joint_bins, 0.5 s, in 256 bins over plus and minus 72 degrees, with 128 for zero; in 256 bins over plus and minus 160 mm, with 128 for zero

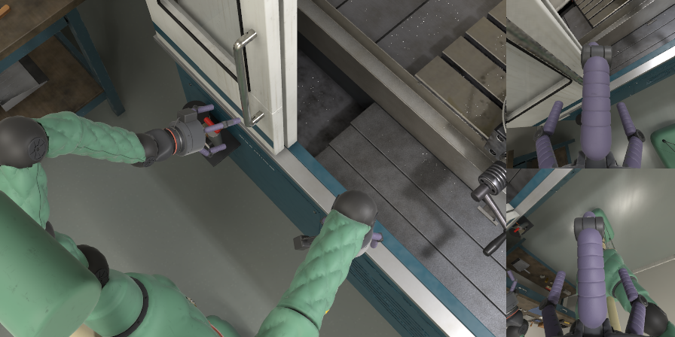R joints -14 -1 28 84 -20 75 21, 468 -161 1343, 0 0 -100, 0 -100 0, 102. L joints 23 -10 34 125 -33 -32 -5, 507 282 1213, 86 -11 -49, -14 -99 -1, 102. Torso joints 405. Camera 115 -399 2778, 21 32 -92, 75 -66 -6

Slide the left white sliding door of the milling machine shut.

128 128 128 128 128 128 128 255 145 153 146 114 121 66 119 255 128
